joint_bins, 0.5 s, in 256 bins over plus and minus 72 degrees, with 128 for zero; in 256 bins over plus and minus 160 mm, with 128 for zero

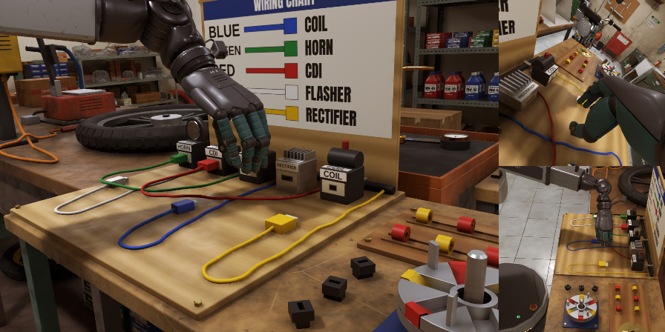R joints 33 82 115 -38 -70 87, 540 -445 80, 10 -6 -99, -32 -95 3, 39, tips 15 21 122, 21 74 123, 4 75 123, -13 75 119, -28 77 107. Torso joints 715. Camera -24 -729 237, 87 43 -26, 43 -90 -5

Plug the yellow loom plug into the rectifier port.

141 124 134 130 139 120 106 128 128 128 128 128 128 128 128 128 128 128 128 128 128 128 128
